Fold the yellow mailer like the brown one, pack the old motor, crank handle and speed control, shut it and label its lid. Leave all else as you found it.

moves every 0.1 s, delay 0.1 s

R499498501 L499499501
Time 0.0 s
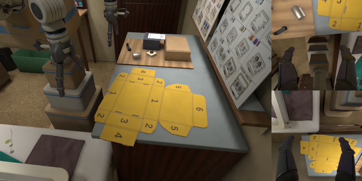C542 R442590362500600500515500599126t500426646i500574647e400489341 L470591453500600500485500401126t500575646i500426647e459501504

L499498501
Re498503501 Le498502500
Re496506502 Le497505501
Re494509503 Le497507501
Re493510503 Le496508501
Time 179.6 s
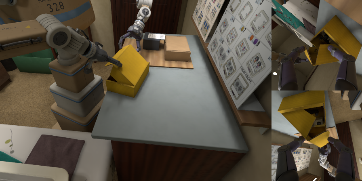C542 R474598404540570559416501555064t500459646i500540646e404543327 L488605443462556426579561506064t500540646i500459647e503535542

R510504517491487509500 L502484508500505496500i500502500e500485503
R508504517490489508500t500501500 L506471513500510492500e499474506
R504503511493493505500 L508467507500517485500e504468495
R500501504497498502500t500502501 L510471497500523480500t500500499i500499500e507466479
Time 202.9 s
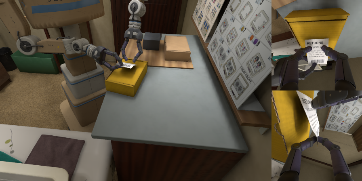C542 R481606409587518455524403507000t500494645i500505646e363595439 L492608428486591460594500467026t500521646i500479646e521526504

hold
hold
R499498499 L499498500
hold
hold
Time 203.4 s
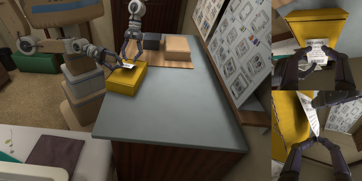C542 R481605409587518455524403507000t500494645i500505646e363595439 L492608428486591460594500467026t500521646i500479646e521526503

R498499500
hold
Rt500506497i500489495
Rt500501500i500499500
Rt500498500i500502500
Rt500496500i500504500
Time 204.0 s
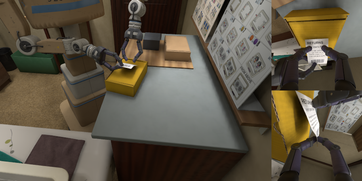C542 R481606409587518455524403507000t500493645i500506646e363595439 L493608428486591460594500467026t500521646i500479646e521526503

Rt500491500i500509500
Rt500489501i500509500
Rt500490501
Rt500493501
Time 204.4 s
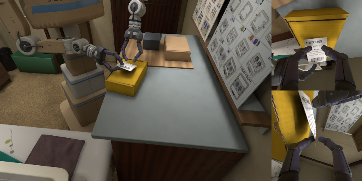C542 R481606409587518455524403507012t500485645i500513646e363595439 L493608428486591460594500467026t500521646i500479646e521526503

L498504499
L498515497
Rt500501500 L498520497
L498517499
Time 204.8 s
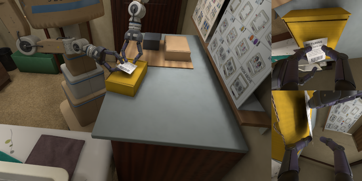C542 R481606409587518455524403507021t500478646i500516646e363595439 L492611427486591460594500467026t500521646i500479646e520528503

Rt500502500 L498510501
Rt500503500 L498507503
Rt500504499 Lt500502501
Lt500503501i500500501
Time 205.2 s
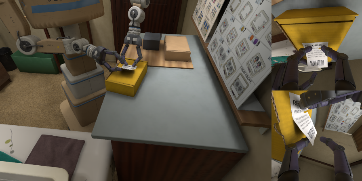C542 R481606409587518455524403507021t500479647i500516646e363595439 L492615426487590459594499467025t500520645i500479646e520531502

Rt500504499
hold
Lt500503501
hold
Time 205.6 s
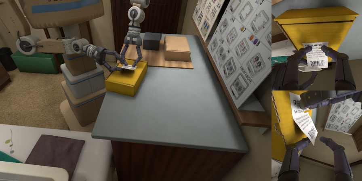C542 R481606409587518455524403507018t500481646i500516646e363595439 L492615426486590459594499467025t500521645i500479646e520531502

Rt500503500
Lt500503502
hold
Rt500502499 Li500499502
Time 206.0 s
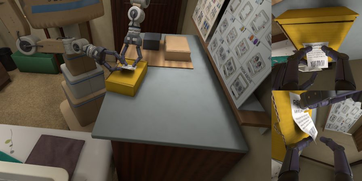C542 R481606409587518455524403507017t500482646i500516646e363595439 L492615426486590459594499467025t500521645i500480646e520531502

Lt500504502i500499502
hold
R498498499 L500507502i500498501
R497498497
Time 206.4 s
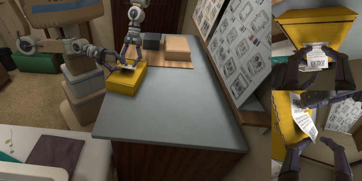C542 R481606409587518455524403507016t500483646i500516646e363595439 L492615426486590459594499467025t500521646i500480647e520531502

R495498494t500501499 Li500497501
R494498493 Lt500505502
R493497492t500503499
R493497492e495499491
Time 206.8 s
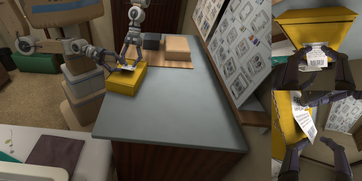C542 R480606408587519455524403507020t500480647i500516646e362595438 L492615426486590459594499467025t500520646i500479647e520531502

R492497491t500506498 Lt500506502
R494499495t500502500 Li500501500
R496499495
R496499495t500499501 Lt500506502
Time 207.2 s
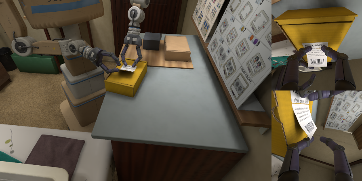C542 R477605404587518455524403507015t500484645i500516646e360595435 L492615426487590459594499467026t500521646i500478647e520531502

R497499496
R498499499 Lt500507502
Li500500499
hold
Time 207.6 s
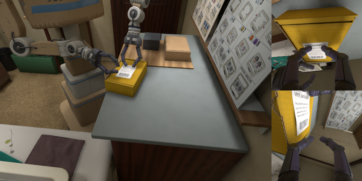C542 R476605403587518455524403507016t500483646i500516646e359594434 L492615426487590459594499467026t500521646i500478647e520531502

hold
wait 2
R500499502 Lt500507502
hold
Lt500508503
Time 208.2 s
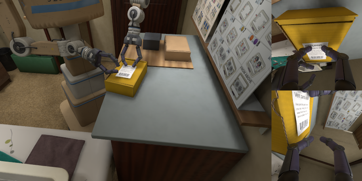C542 R477605403587518455524403507016t500483646i500516646e359595434 L492615426487590459594498467026t500521645i500479646e520531502

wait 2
R486492491497500501500t500488500i500512501 L500497502
R473484482494500502500t500476500i500524501 L499488497502499501500
R467480479493499503500t500467500i500534500 L492489478
R468479479493500502500t500463499i500538499 L486496465t500496499
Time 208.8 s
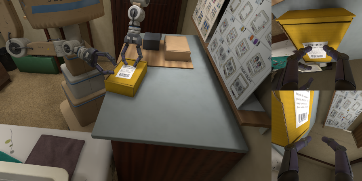C542 R471602399587518454526404512038t500472647i500526647e353595430 L492613425487591460594499467032t500528648i500479646e519529501

R470479475494500501500t500467500i500536499 L488507474t500494498
R476479473496500501500t500480500 L495513492t500494498
R482477470i500512499 L499510500
R487478469t500494499 L499505502
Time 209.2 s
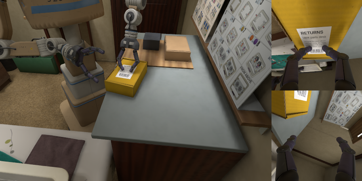C542 R459594388587517453529406519124t500429647i500570647e342591422 L488614415487591460595500468027t500522646i500479646e513531492

R493487480t500496499i500501500 L498497502
Rt500499499 L497489499
Rt500501500 L492488482
L488496468
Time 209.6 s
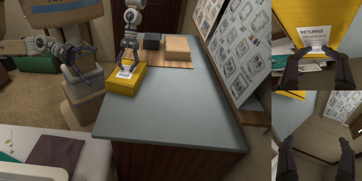C542 R455588379587517453529406520126t500425646i500574647e338587415 L488613414487591460595500467027t500522646i500479646e513530491

R499499501 L490507476
L496513491
L500510500
L500506503
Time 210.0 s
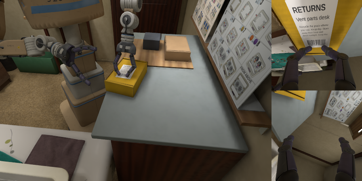C542 R455588379587517453529406520126t500425646i500574647e338587415 L485615404487591460595500467025t500520645i500478646e504532483

L499506503t500502501
Lt500503501
hold
hold
L500484506t500507503i500496502e503486501
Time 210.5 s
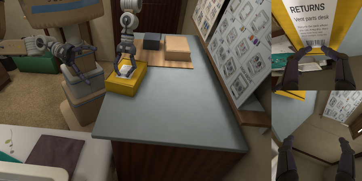C542 R455588379587517453529406520126t500425646i500574647e338587415 L485615404487590459595499467024t500520645i500479646e504532483

L502464511t500524506i500477505
L506458522t500544503i500458503
L511465535t500544498i500456498
L514471543i500469495
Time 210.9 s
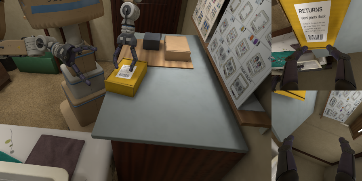C542 R455588379587517453529406520126t500425646i500574647e338587415 L486604408487591460595499467071t500545651i500457651e509524487

L515474545t500513496
L515475545
L515476544
L515476545t500500499
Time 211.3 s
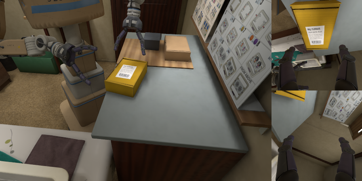C542 R455588380587517453529406520126t500425646i500574647e338587415 L492593427487590459595499468126t500575646i500427647e521518504

L514476545t500499500i500499500
L514475545
L513477541
L508486526
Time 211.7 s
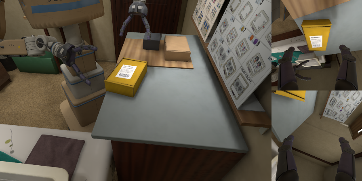C542 R455588380587517453529406520126t500425646i500574647e338587415 L499582445487590459595499468126t500574646i500426646e527514524

L502494510
hold
hold
hold
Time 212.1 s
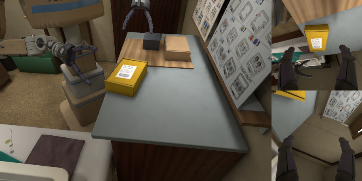C542 R456588379587517453529406520126t500425646i500574647e338587415 L501579452486591460595500467126t500574646i500426646e528513531

hold
L499499502
L499499502
hold
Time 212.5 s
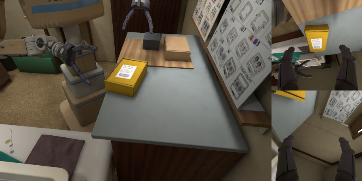C542 R455588380587517453529406520126t500425646i500574647e338587415 L501579452486591460595500467126t500574646i500426646e528513531

hold
hold
hold
hold
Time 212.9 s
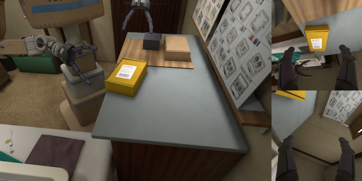C542 R455588380587517453529406520126t500425646i500574647e338587415 L501579452486591460595500467126t500574646i500426646e528513531

hold
hold
hold
hold
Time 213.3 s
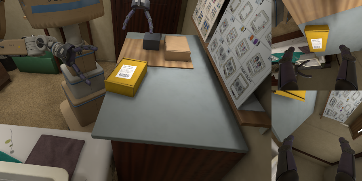C542 R455588380587517453529406520126t500425646i500574647e338587415 L501579452486591460595500467126t500574646i500426646e528513531

done
